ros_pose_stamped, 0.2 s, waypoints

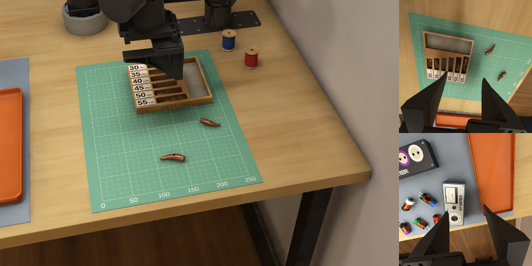R 397 -295 115, -2 0 -100, 6 100 0, 75. L 322 148 104, 1 0 -100, 100 -3 1, 75. Camera 1070 10 684, -68 17 -71, 23 97 1
right_pose: {position: {x: 0.3972, y: -0.2952, z: 0.1148}, orientation: {x: -0.031, y: -0.999, z: -0.001, w: 0.009}}
right_gripper: {position: 0.0750}
left_pose: {position: {x: 0.3217, y: 0.1481, z: 0.1044}, orientation: {x: 0.718, y: 0.696, z: 0.004, w: 0.001}}
left_gripper: {position: 0.0750}

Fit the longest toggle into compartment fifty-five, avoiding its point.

right_pose: {position: {x: 0.3971, y: -0.2951, z: 0.1148}, orientation: {x: -0.031, y: -0.999, z: -0.001, w: 0.009}}
left_pose: {position: {x: 0.3209, y: 0.1486, z: 0.1147}, orientation: {x: 0.717, y: 0.697, z: 0.003, w: 0.000}}
